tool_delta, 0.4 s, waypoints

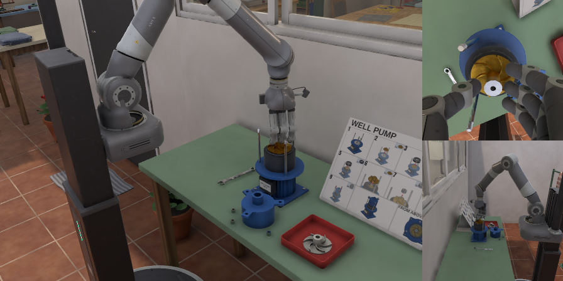R 182 659 1306, 0 100 0, 11 0 -99, 33, tips 0 -29 176, 30 27 178, 0 27 178, -30 27 178. Camera 891, -4 45 89, 100 8 0

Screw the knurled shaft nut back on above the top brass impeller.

R500501499500500405501t500500500i500500500m500500500r500500500
